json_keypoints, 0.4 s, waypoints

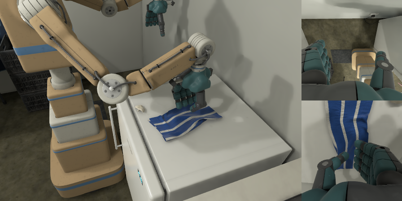R 520 -503 75, 0 2 -100, -15 99 2, 16, tips 0 -23 180, 43 19 183, 14 19 183, -14 19 183, -43 19 183. L 649 242 105, 1 0 -100, 0 -100 0, 156, tips 0 97 180, 43 -93 183, 14 -93 183, -14 -93 183, -43 -93 183. Camera 141 -1075 667, 25 71 -65, 94 -33 0
{"right": {"points": [519.7, -505.3, 194.5, 522.2, -521.1, 74.3, 516.9, -485.8, 74.8], "thumb": [0.0, -22.8, 180.3], "index": [42.7, 18.8, 183.4], "middle": [14.2, 18.8, 183.4], "ring": [-14.2, 18.8, 183.4], "little": [-42.7, 18.8, 183.4]}, "left": {"points": [647.9, 241.7, 224.8, 649.3, 153.8, 104.6, 648.5, 330.2, 105.0], "thumb": [0.0, 96.6, 180.2], "index": [42.7, -93.4, 183.4], "middle": [14.2, -93.4, 183.4], "ring": [-14.2, -93.4, 183.4], "little": [-42.7, -93.4, 183.4]}}

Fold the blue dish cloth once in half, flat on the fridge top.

{"right": {"points": [559.7, -503.4, 171.4, 563.5, -519.6, 51.2, 558.3, -484.1, 51.6], "thumb": [0.0, -22.6, 180.4], "index": [42.7, 19.2, 183.6], "middle": [14.2, 19.2, 183.6], "ring": [-14.2, 19.2, 183.6], "little": [-42.7, 19.2, 183.6]}, "left": {"points": [648.2, 242.2, 224.4, 649.6, 154.0, 104.4, 648.7, 330.4, 104.5]}}
